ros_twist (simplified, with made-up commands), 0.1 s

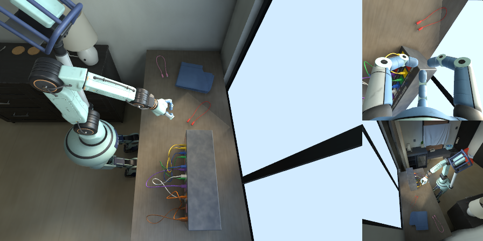R 431 -25 307, 57 4 -82, 81 -15 56, 23, tips 0 -19 133, 17 9 132, -17 10 132. Base. Camera 348 -518 1208, 13 43 -89, 98 -20 5

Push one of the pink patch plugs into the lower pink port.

twist: {linear: {x: 0.000, y: 0.000, z: 0.000}, angular: {x: 0.00, y: 0.00, z: 0.00}}
gripper: {position: 0.024}
thumb: {thumb_x: 0.000, thumb_y: 0.000, thumb_z: 0.000}
index: {index_x: 0.000, index_y: 0.000, index_z: 0.000}
middle: {middle_x: 0.000, middle_y: 0.000, middle_z: 0.000}
cmd_vel: {linear: {x: 0.030, y: 0.162}, angular: {z: -0.01}}
